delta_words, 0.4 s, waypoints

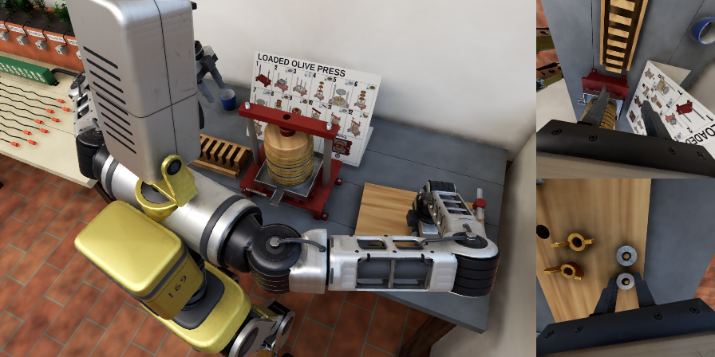R 323 947 465, 0 100 0, -8 0 -100, 29. L -228 727 862, 31 94 -14, 42 0 91, 56. Base. Camera 999, -8 81 59, 100 9 0

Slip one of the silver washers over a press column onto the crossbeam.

R left 92 up 105 away 31 ccw 20 close 29 B500500500
